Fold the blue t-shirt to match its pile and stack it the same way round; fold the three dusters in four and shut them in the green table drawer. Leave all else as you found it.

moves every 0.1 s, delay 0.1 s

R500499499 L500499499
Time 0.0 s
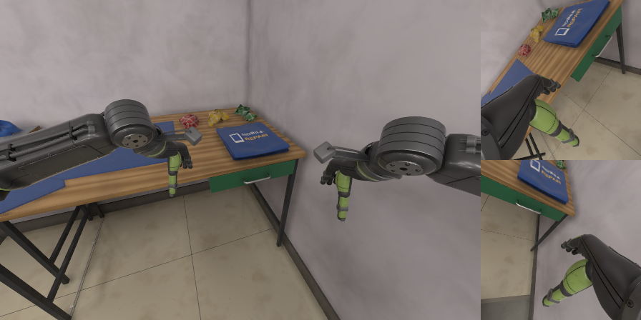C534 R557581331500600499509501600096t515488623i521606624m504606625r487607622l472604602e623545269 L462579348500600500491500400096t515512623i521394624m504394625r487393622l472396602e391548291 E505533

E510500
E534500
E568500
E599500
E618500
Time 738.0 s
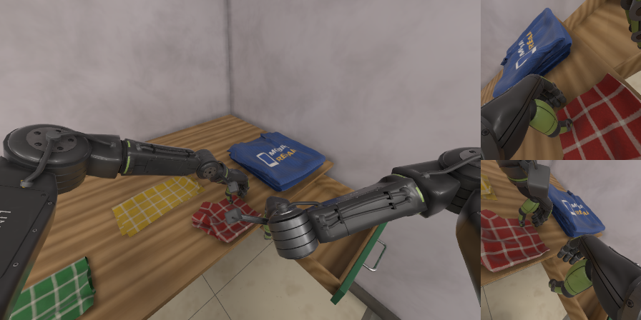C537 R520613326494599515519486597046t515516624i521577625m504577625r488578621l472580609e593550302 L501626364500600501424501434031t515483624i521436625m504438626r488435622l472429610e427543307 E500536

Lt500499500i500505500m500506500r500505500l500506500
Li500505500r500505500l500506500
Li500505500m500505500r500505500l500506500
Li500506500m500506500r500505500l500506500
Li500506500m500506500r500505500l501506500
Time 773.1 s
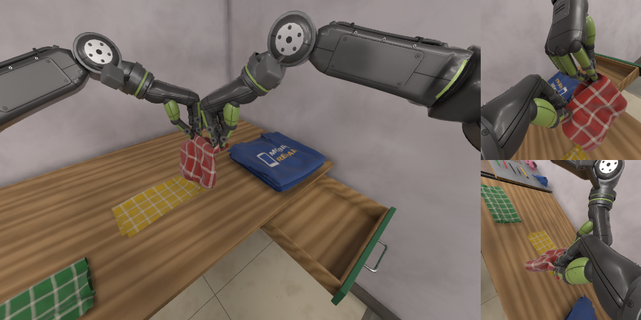C537 R490555335490599503404490525000t515541625i522551626m504548626r488547621l472549609e586522297 L475557351523597501412521457000t515463624i521448626m504451626r487453622l472451609e395535287 E500536

R501468501e495488496 L500467502e506487501
R501455497 L501453498e508481501
R501481495 L501480495
R501498498
hold
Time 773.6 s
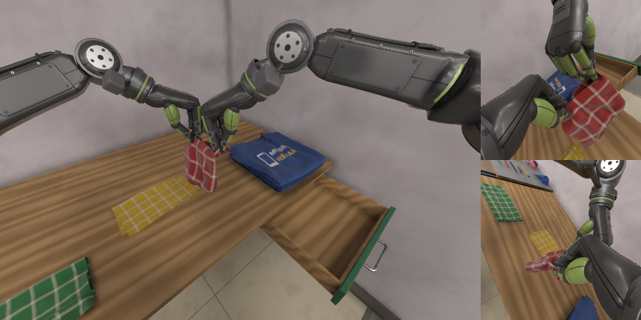C537 R490554335490599503404490525000t515541625i522551626m504548626r488547621l472549609e585521297 L475556350523597500412521457000t515463624i521448626m504451626r487453622l472451609e395534287 E500536

hold
hold
hold
hold
R502498498 L501498499
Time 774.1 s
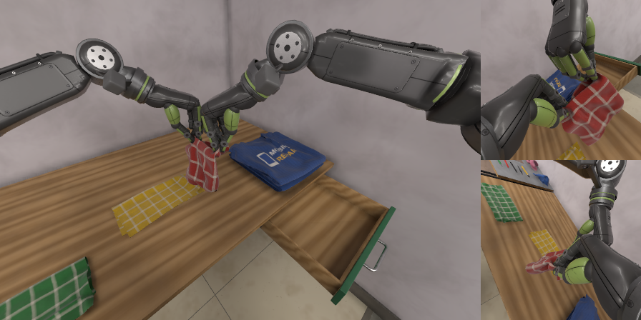C537 R490555335490600502404490525000t515541625i522551626m504548626r488547621l472549609e585522296 L475556350523597500412521457000t515463624i521448626m504451626r487453622l472451609e395535286 E500536

L502499499
R502499499 L502499499
hold
hold
hold
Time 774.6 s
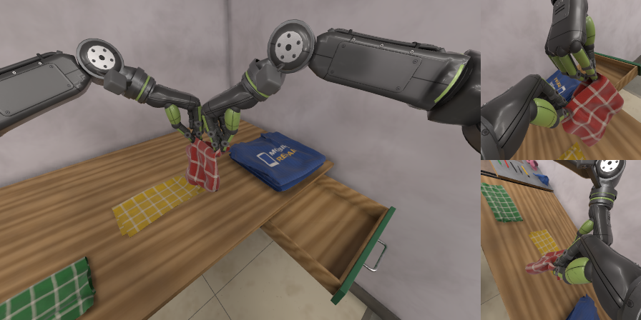C537 R490555335490600502404490525000t515541625i522551626m504548626r488547621l472549609e586522296 L476556350523597500412521457000t515463624i521448626m504451626r487453622l472451609e395534286 E500536

hold
hold
hold
hold
hold
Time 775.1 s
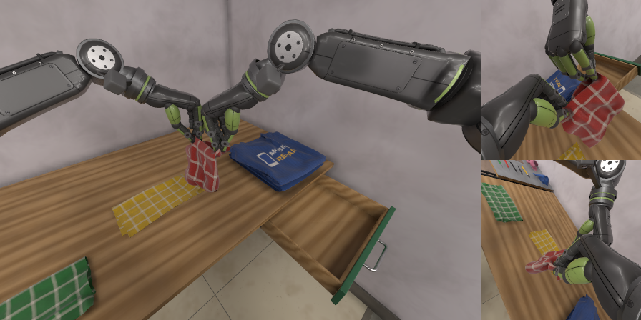C537 R490555335490600502404490525000t515541625i522551626m504548626r488547621l472549609e586522296 L476556350523597500412521457000t515463624i521448626m504451626r487453622l472451609e395534286 E500536

hold
hold
hold
hold
hold
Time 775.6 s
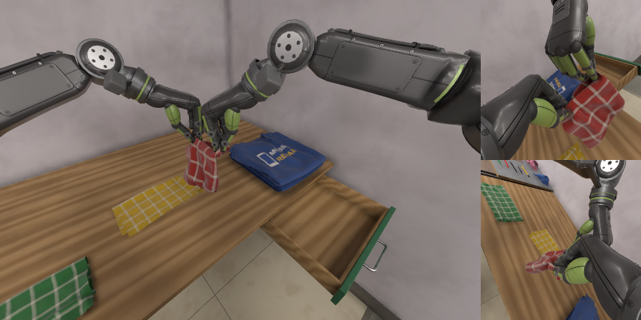C537 R490555335490600502404490525000t515541625i522551626m504548626r488547621l472549609e586522296 L476556350523597500412521457000t515463624i521448626m504451626r487453622l472451609e395534286 E500536

hold
hold
R501496498 L500495499
R501480498 L500479499
R501475499 L501475499
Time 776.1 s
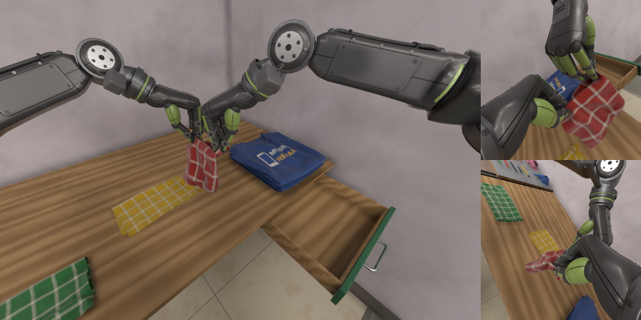C537 R490554335490600502404490525000t515541625i522551626m504548626r488547621l472549609e586521296 L475556350523597500412521457000t515463624i521448626m504451626r487453622l472451609e395534286 E500536

R501535500e506514505 L501535499e494515500
R501588499e514533511 L501589499e485536498
R501522500e504509503 L500522501e496509500
R501424500e487472491 L500424500e515469502
R502464495e496487496 L501462495e506485500
